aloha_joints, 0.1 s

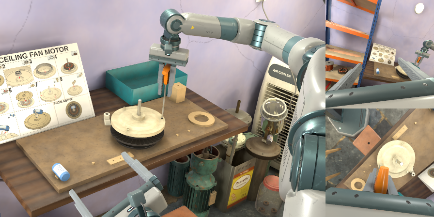R joints 68 65 -64 105 -98 98 -57, 554 -444 212, 0 0 -100, 100 7 0, 23. L joints -6 20 16 144 -114 58 4, 502 202 307, 77 -63 -8, -55 -72 43, 128. Torso joints 760. Base. Camera 190 914 920, 23 -85 -48, -95 -31 10
[-0.110, 0.351, 0.274, 2.512, -1.985, 1.015, 0.065, 1.00, 1.181, 1.141, -1.113, 1.828, -1.703, 1.711, -1.000, 0.18, 0.760, 0.000, 0.000, 0.000]

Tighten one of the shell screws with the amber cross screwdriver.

[-0.106, 0.352, 0.275, 2.514, -1.987, 1.018, 0.071, 1.00, 1.175, 1.140, -1.107, 1.824, -1.701, 1.707, -0.367, 0.08, 0.758, 0.000, 0.000, 0.000]
